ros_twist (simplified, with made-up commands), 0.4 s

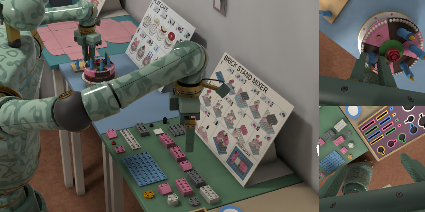R 603 -356 339, 0 0 -100, 0 -100 0, 110. L 302 547 116, 0 0 -100, 76 -65 0, 23. Base. Camera 461 -1454 1081, 6 86 -51, 100 -6 1

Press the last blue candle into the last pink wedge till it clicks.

right_twist: {linear: {x: 0.000, y: 0.000, z: 0.000}, angular: {x: 0.00, y: 0.00, z: 0.00}}
right_gripper: {position: 0.110}
left_twist: {linear: {x: -0.001, y: 0.001, z: 0.033}, angular: {x: 0.00, y: 0.00, z: 0.00}}
left_gripper: {position: 0.023}
cmd_vel: {linear: {x: 0.000, y: 0.000}, angular: {z: 0.000}}
